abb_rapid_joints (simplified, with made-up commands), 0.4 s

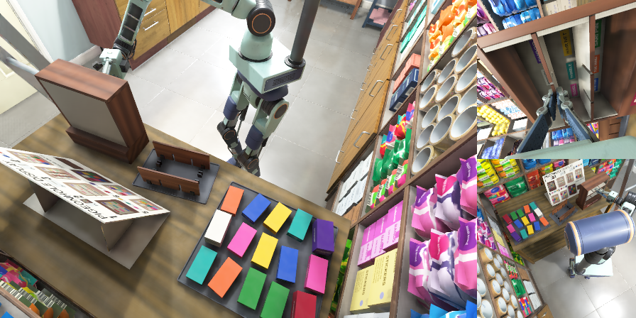R joints 28 63 -2 86 94 90 -59, 656 -36 1067, 54 84 0, 0 0 -100, 5. Torso joints 437. Base. Camera 640 775 1656, -35 -46 -82, -85 52 7
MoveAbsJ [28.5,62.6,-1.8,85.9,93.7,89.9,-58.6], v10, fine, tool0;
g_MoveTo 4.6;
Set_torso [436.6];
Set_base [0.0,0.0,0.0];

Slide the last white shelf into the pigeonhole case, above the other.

MoveAbsJ [28.3,62.9,-1.5,85.2,93.8,89.9,-58.0], v10, fine, tool0;
g_MoveTo 17.6;
